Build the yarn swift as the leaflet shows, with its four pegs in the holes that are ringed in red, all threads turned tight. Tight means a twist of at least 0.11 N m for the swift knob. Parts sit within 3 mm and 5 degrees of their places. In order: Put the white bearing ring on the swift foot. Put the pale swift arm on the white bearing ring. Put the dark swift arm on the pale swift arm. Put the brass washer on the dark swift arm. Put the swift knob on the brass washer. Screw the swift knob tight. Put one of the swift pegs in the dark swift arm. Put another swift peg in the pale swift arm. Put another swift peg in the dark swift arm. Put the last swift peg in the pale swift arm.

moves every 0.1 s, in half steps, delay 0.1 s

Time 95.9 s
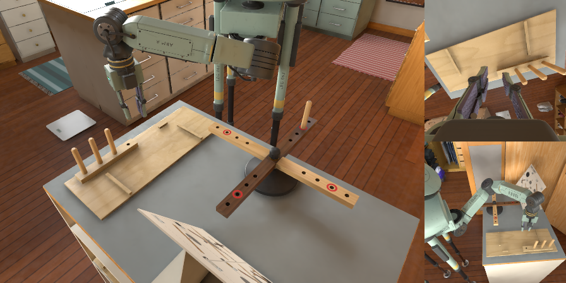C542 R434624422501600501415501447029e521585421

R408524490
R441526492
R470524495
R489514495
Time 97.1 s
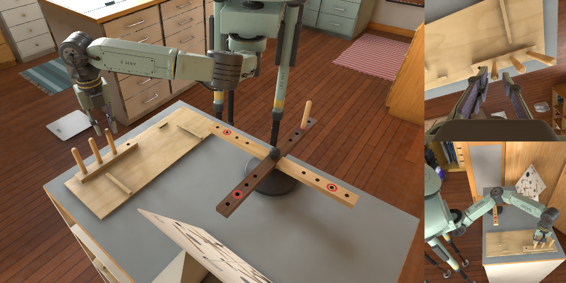C542 R413637420500600500415500447029e502592421

R502532501
R500518500
R500506500
R500500500
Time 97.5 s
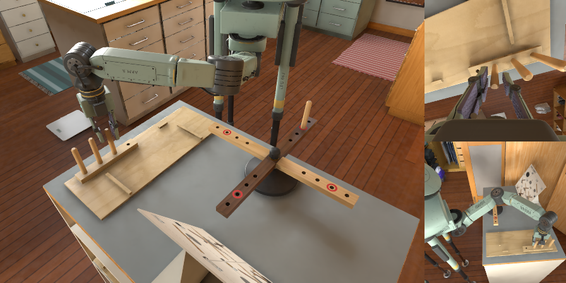C542 R413643420500600500415500447029e502595420

R500500500500500500478
hold
hold
hold
hold
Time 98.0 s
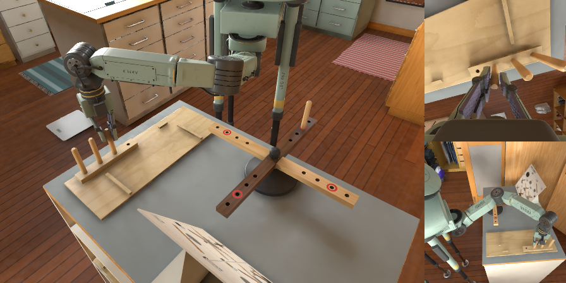C542 R413643420500600500415500447015e502595420

hold
hold
hold
R500482500
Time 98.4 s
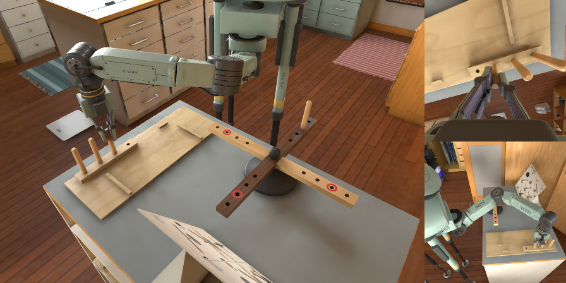C542 R413643420500600500415500447013e502595420

R503466499
R513460501
R531466503
R561468505
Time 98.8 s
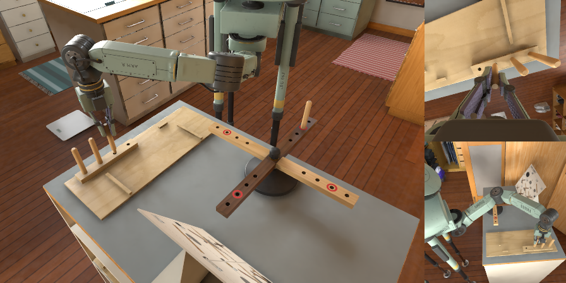C542 R414637420500600500415500447013e503592421

R591468505
R608468508
R615472508
R617476509
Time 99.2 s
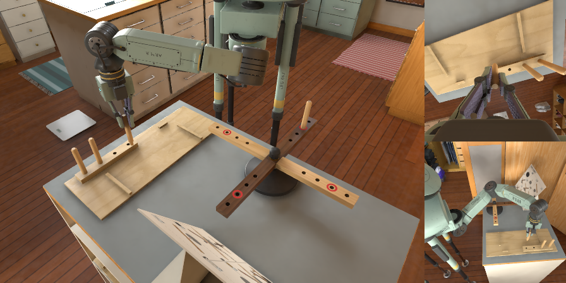C542 R432630421499600499415499447013e521588419

R620480508
R622480508
R621480509
R619482510
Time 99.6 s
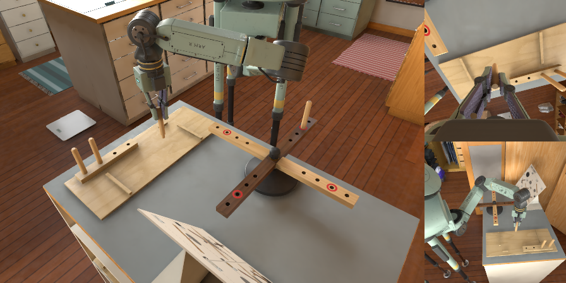C542 R455626423499600499415499447013e546587422

R620486508
R620488508
R620490508e606512561
R610496509e598500573
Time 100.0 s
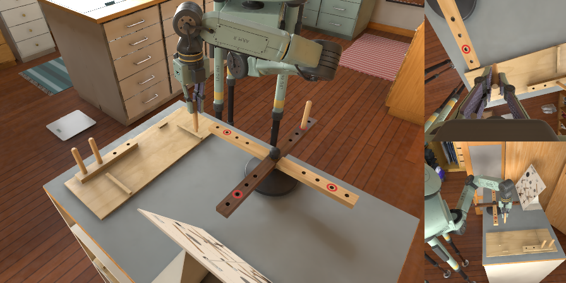C542 R484622425499600499415499447013e569592430

R590502507e578510560
R562512503e554512543
R532516501e531506526
R512512503e513500513
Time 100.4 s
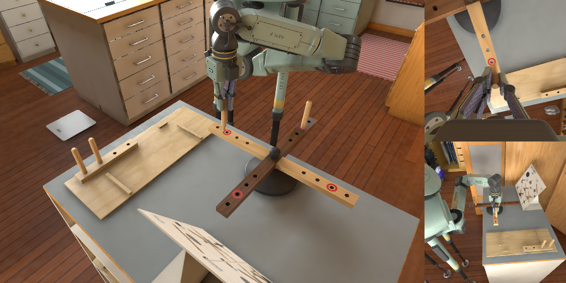C542 R504622427500600500415499447013e587593443

Re506498506
hold
hold
hold
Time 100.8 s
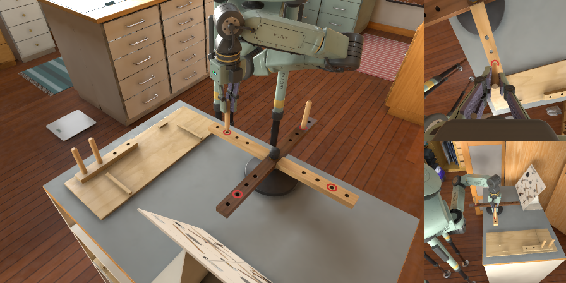C542 R505624427500600500415500447013e588593444

R498502499
R498506499
R500508500
R502510501
R500512500
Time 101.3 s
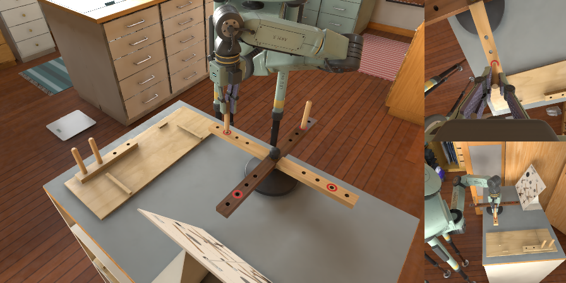C542 R505625427500600500415500447013e588594444

R500512500
R500510500
R500510500
R500510500
